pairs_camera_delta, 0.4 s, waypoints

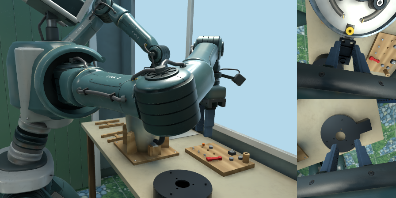R 145 80 649, -1 98 22, 29 21 -93, 34. L 34 47 906, -1 98 22, 90 -8 44, 26. Base. Camera 1207, 1 -98 -21

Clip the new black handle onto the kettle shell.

R: position x=+0 y=+0 z=+0 rotation rx=+0.0 ry=+0.0 rz=+0.1 | L: position x=-2 y=+3 z=+0 rotation rx=+0.1 ry=-0.4 rz=-0.1 grip=-26 | base forward=+0 left=+0 turn_left=+0.0
